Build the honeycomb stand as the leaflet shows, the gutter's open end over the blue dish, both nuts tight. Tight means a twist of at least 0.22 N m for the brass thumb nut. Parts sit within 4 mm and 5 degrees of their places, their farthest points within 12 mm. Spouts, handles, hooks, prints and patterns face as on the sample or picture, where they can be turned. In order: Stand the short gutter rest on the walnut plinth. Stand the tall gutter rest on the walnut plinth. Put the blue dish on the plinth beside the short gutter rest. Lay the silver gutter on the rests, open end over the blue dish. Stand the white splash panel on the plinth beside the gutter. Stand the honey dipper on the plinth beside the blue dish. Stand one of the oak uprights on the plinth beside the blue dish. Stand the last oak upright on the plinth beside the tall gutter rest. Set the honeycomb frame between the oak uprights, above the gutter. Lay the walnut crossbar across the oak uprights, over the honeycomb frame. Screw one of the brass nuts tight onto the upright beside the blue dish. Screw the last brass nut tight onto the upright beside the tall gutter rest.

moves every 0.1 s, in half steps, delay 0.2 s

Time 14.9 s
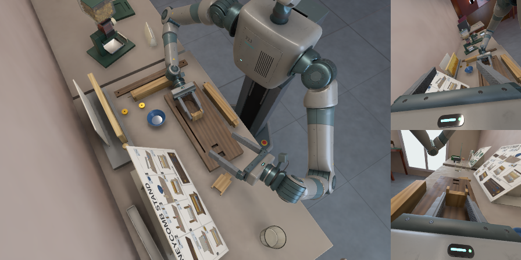C565 R504778402548523415413500451060e469748542 L524703334426519565566537565128e630750312

hold
hold
hold
hold
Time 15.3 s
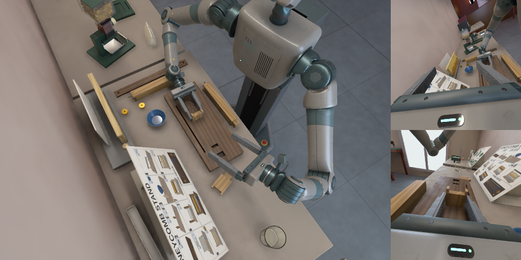C565 R504778402548524416413500450060e468746542 L524703334426519565566536565128e631750312

R501500502501500502513
R503502503
R503502503503500501500
hold
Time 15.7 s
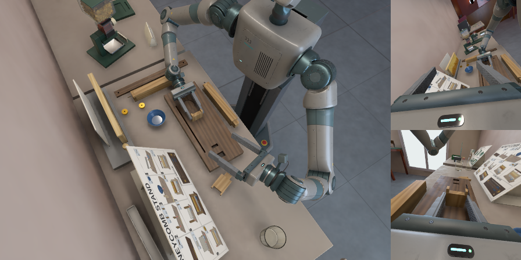C565 R504778402548524416413500450073e468746542 L524703334426519564566537565128e631750312

hold
R498496507
R495490515
R485480531
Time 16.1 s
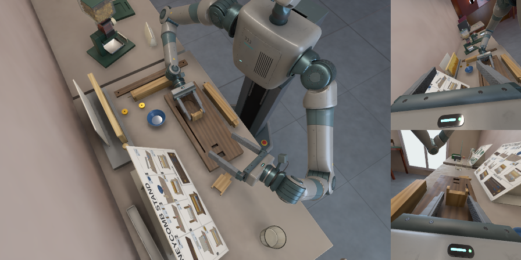C565 R505778402548525416413500450073e467745542 L524703334426519565566537565128e631750312

R476472547
R473470550
R477472544
R485480529
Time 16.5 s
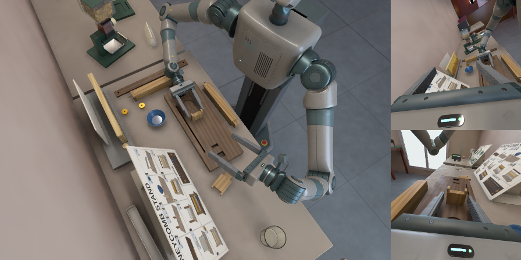C565 R502776407548526416413500451073e467739548 L524703334426519565566537565128e631750312

hold
hold
hold
hold
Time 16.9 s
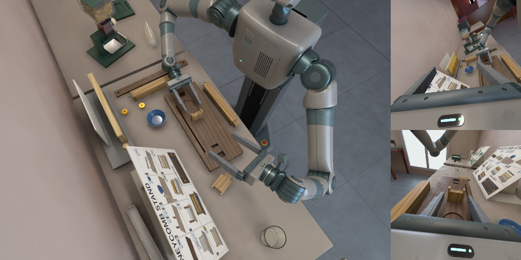C565 R499773412548526416413500450073e467735551 L524703334426519565566537565128e631750312

R503500501
hold
R501502502
hold
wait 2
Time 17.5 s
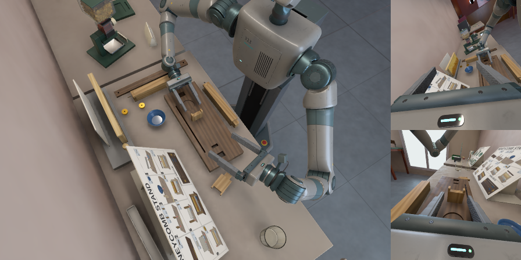C565 R499773412548526416413500450073e468736551 L524703334426519565566537565128e631750312

L503504501501500497500
L503508501504500492500
L504518499507500483500
L502528495510500473500
L504538492513500464500
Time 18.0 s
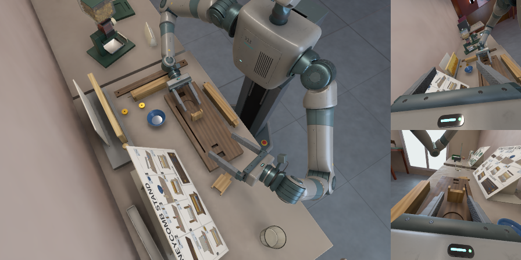C565 R499773412548526416413500450073e468736551 L524704334426520565567534566128e631749311

L504546492514500457500
L506550492516498454500
L506550492515496452500
L505550490514496450500
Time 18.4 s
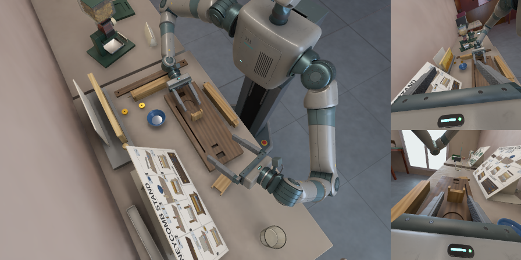C565 R499773412548526416413500450073e468736551 L524710333431529567572516567128e632744308

L505550490512494451500
L505550490512492451500
L507552489511492452500
L507552489511490452500
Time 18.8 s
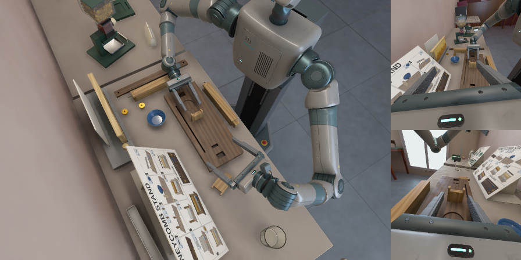C565 R499773412548526416413500450073e468736551 L524718331440541568571490569128e632739305

L507550489510488450460
L507550489508488451460
L507550489506486451460
L507550489506486451482
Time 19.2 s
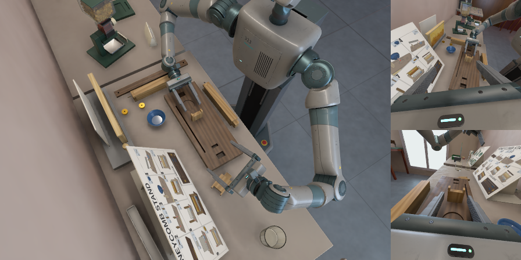C565 R499773412548526416413500450073e468736551 L525727329449553568562468572113e630734302

L507550489504484452500
L507548489504484452500
L507550489502482453500
L507548489500482453500
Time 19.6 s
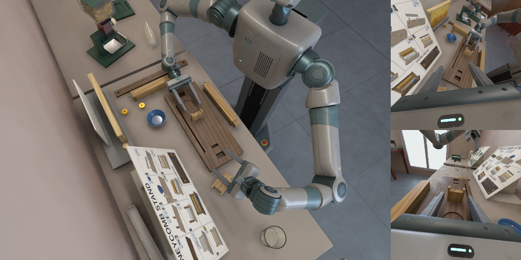C565 R499773412548526416413500450073e468736551 L526735327459563566544450575080e627731300

L507548489499480454500
L506548487499480454500
L508548487497478455500
L508548487497478455500
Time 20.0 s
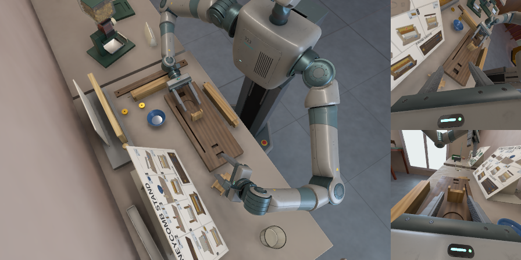C565 R499773412548526416413500450073e468736551 L527743325471572563522441578080e622728299

L508548487495476455500
L506548487492476454500e469476490
L506548487490476455500e471470489
L508546487491476457500e469472490
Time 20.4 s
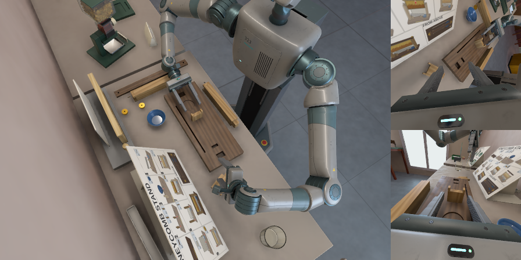C565 R499773412548526416413500450073e468736551 L527751323482579559497440580080e618726298

L508546487489474457500e471472491
L508548487487474458500e469470490
L508546487485474459500e465470491
L508546487486474460500e465466491
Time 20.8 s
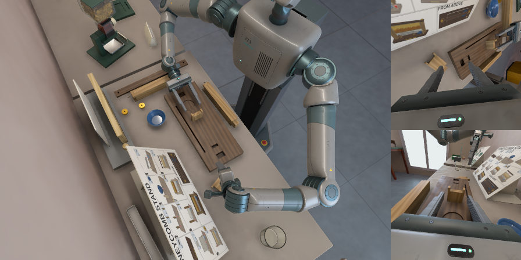C565 R499773412548526416413500450073e468736551 L528759321495585553472448580080e613721296

L507546485484472461500e461468492
L507546485482472462500
L507546485480472462500e459478498
L507546485478472463500e457476498
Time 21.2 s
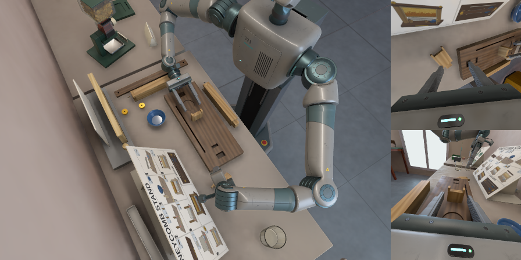C565 R499773412548526416413500450073e468736551 L529767318507588546450463578080e608717295

L507544485478472463500e456480501
L508540487480474467500e456486503
L506536487481476471500e461486503
L505528490484482478500e466482501
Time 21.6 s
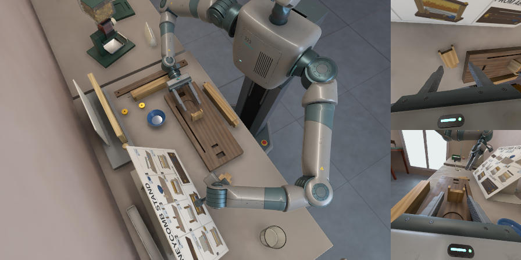C565 R499773412548526416413500450073e468736551 L530775316519590538432484572080e601714295

L504518494488488485500e477482500
L503508497
L504504499497496497500
R503498501
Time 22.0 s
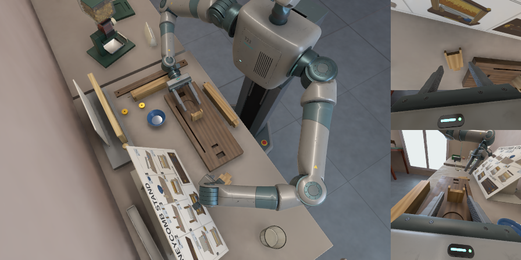C565 R499773412548525416413500450073e468736551 L530779314527590533424499565080e597711295

hold
hold
hold
hold
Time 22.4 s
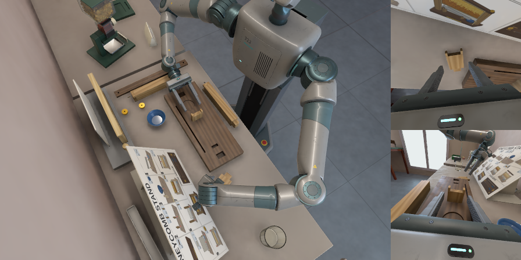C565 R499773412548525416413500450073e468736551 L530780314527590533424500564080e597711295

L503498501
L505496502
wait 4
L503508503
L506518504
L510536509
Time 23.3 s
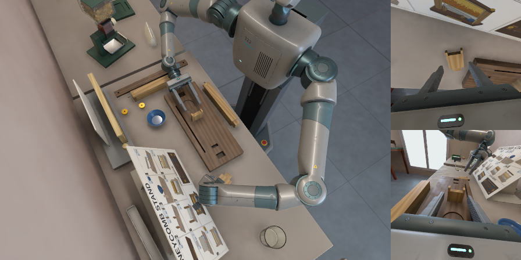C565 R499773412548526416413500450073e468736551 L531779314527590533424500564080e597711295

L513548512
L514556516
L514556516
L511544513
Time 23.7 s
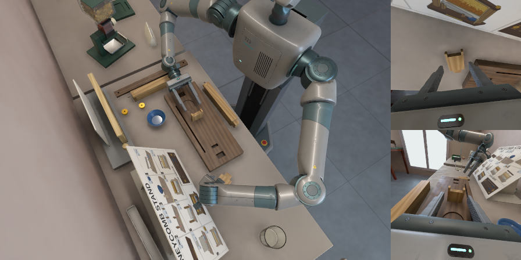C565 R499773412548526416413500450073e468736551 L532785316527590533424500564080e598714295

L510532511
hold
L505508502
L503502501
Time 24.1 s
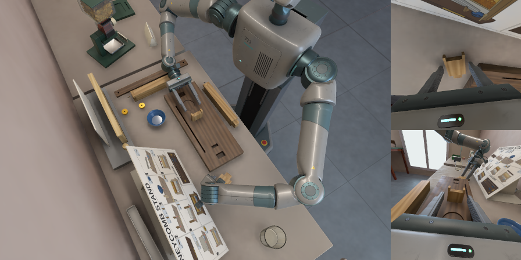C565 R499773412548526416413500450073e468736551 L533792318527590533424500564080e599717296

L503500501500500500460
L503500501500500500460
L503498501500500500460
L503498501500500500490
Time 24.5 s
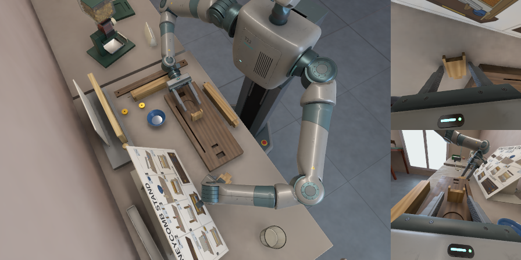C565 R499773412548526416413500450073e468736551 L534793318527590533424500564061e599718296

L503498501500500500490
L503498501500500500490
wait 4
L500494500
L500486500
L500472500
L503460501501502502500
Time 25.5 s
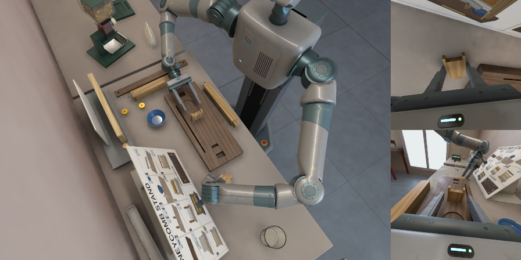C565 R499773412548526416413500450073e468736551 L534793318527590533424500564060e599717296

L501452504504506505500
L501448508508510510500
L499450515514518516500
L498454520519524523500
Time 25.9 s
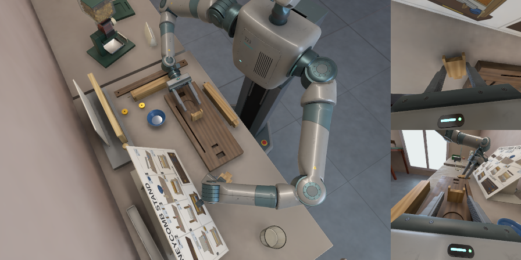C565 R499773412548525416413500450073e468736551 L534787318527591533425498566060e601715295

L498460524523528528500
L497462527523532530500
L497464527524532532500
L497462527523532534500
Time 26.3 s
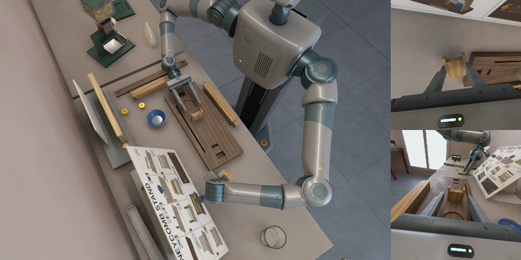C565 R499773412548525416413500450073e468736551 L533780321520590539435483574060e605714294

L497462527523532536500
L497462527522532537500
L497462527520532538500
L497462527518532538500
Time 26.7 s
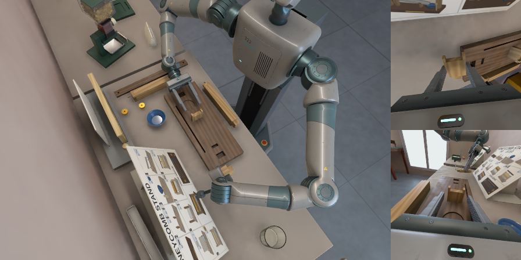C565 R499773412548525416413500450073e468736551 L532775325512588546452465580060e609714294

L497464529516530539500
L496470531516530539500
L496478536517528541500
L496484537515528541500
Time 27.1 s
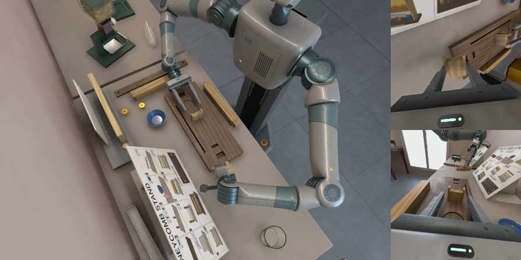C565 R499773412548526416413500450073e468736551 L531769329503584554476449582060e614715294

L496490542513528542500
L496492542511528543500
L494494544511528543500
L496494544510526545500
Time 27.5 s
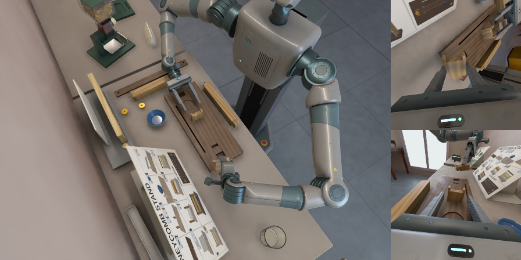C565 R499773412548526416413500450073e468736551 L530766336493579561505439579060e621720295

L494494544510524545500
L496494544508524546500
L496494544506524547500e530524513
L496494544506522547500
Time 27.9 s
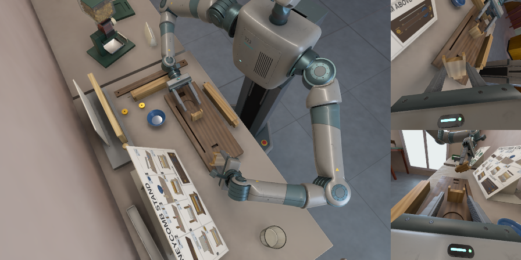C565 R499773412548526416413500450073e468736551 L529766342484572567531439573060e626724297

L496494544504522547500
L496496544504520547500
L496498542502520548500
L496500542500520549500
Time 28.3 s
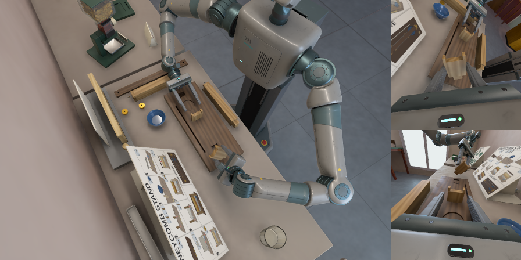C565 R499773412548526416413500450073e468736551 L528765349475565572555449566060e631728300

L495504540500518549500
L495508540498516549500
L497510539498516549500
L497510539496514550500
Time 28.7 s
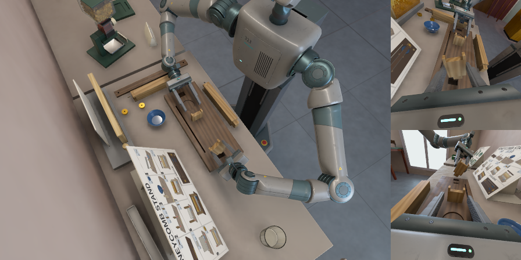C565 R499773412548526416413500450073e468736551 L528766356467556575574466558060e636734303

L497508535498512547500
L497508533496510542500
L498506524497508533500
L500504517497506522500
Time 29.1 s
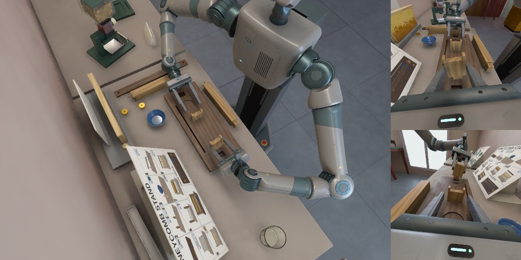C565 R499773412548526416413500450073e468736551 L527767362458547578584488553060e640741308

hold
L502500506500502506500
L501498504
hold
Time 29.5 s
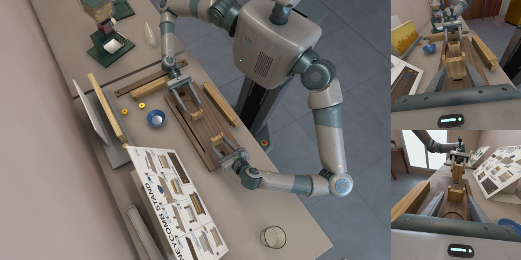C565 R499773412548526416413500450073e468736551 L526768364455543578587499550060e642743309

hold
hold
L502502499
L502506499
L500510500
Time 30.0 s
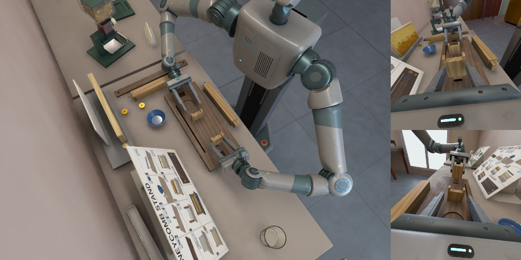C565 R499773412548526416413500450073e468736551 L526768365455542579587500550060e642743310

L500512500
L500514500
L502514499
L503514501
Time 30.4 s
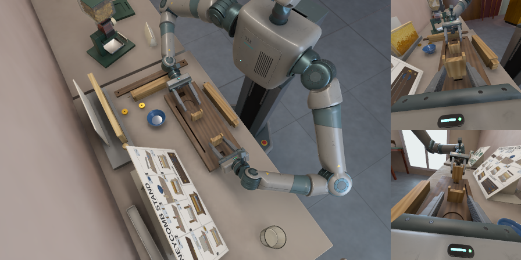C565 R499773412548526416413500450073e468736551 L526770364455542579587500550060e641744310

L503514501
L503514501
L503516501
L503518501
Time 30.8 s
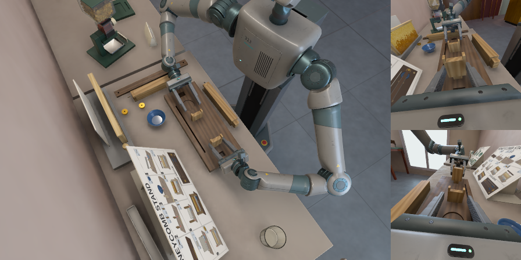C565 R499773412548526416413500450073e468736551 L526772364455542579587500550060e641745311

L503520501
L502498499500500500500
L503496501497500499500
hold
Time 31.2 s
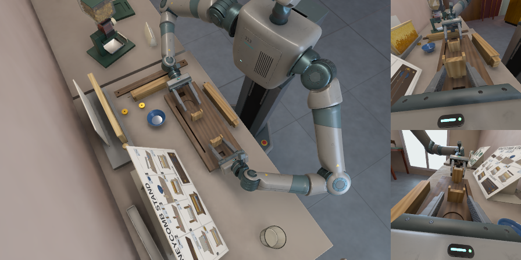C565 R499773412548526416413500450073e468736551 L526774364455541579587500550060e642746312

hold
L502494499
hold
hold
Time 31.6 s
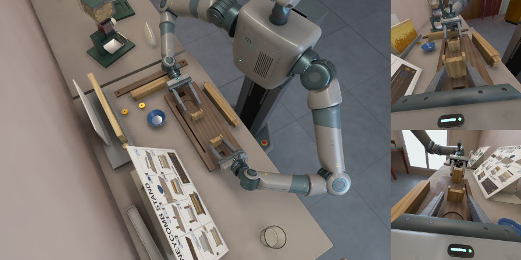C565 R499773412548526416413500450073e468736551 L526774364455543578587500550060e641745311

L502498499
L502502499
L502506499
L502512499
L503516501
L503522501
L503526501
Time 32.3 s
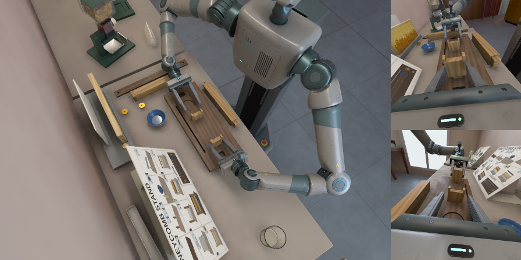C565 R499773412548526416413500450073e468736551 L526774364455542579587500549060e641746312

L503526501
L503526501
L503526501
L503526501
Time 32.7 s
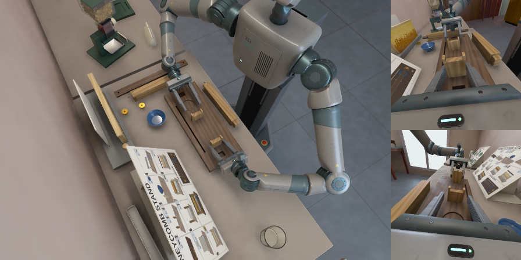C565 R499773412548526416413500450073e468736551 L526776364455541579587500550060e641747312

L501530502
L501534502
L501538502
L501540502
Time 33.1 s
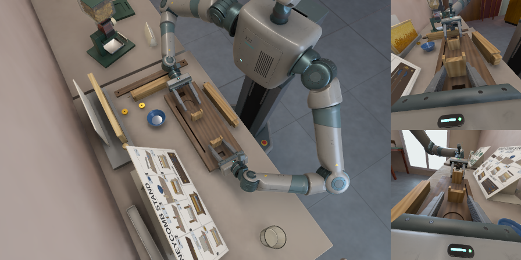C565 R499773412548525416413500450073e468736551 L526777364455541579587501549060e641748313

L501544502
L501546502
L501550502
L499500498500500500500
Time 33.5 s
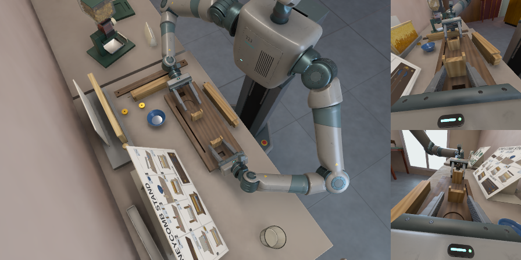C565 R499773412548525416413500450073e468736551 L526777364454540580587501549060e641748313

hold
R499500496
hold
hold
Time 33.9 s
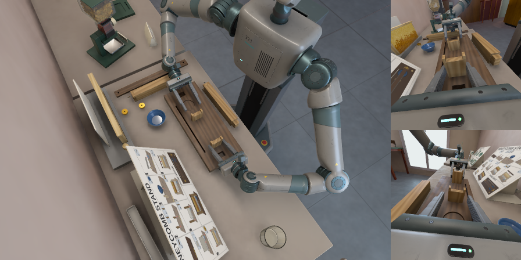C565 R499773412548526416413500450073e468736551 L526777364454539580587501549060e642748313

hold
L503498501500500500500
hold
hold
hold
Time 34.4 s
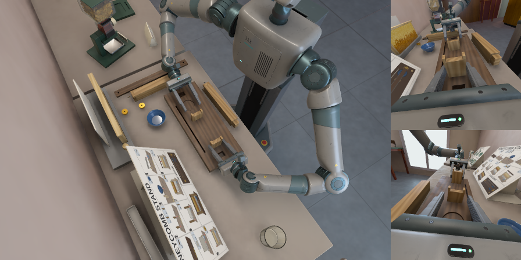C565 R499773412548526416413500450073e468736551 L526777364455539580587500549060e641748313

hold
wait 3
L503498501500500500513
hold
hold
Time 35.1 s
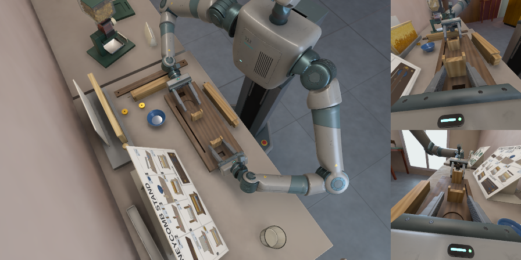C565 R499773412548526416413500450073e468736551 L526777364455539580587500549063e642748313

hold
L502500499
L506494492
L510488480
L519474464498498501500
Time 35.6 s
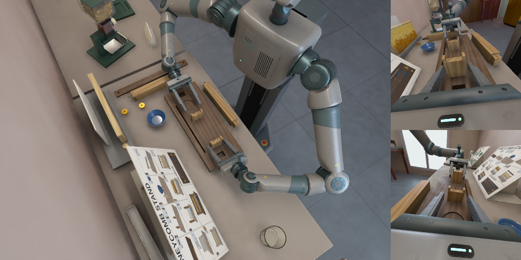C565 R499773412548526416413500450073e468736551 L526776364455539580587500549073e642748313

L526464455
L527464456
L522470467
L514482480
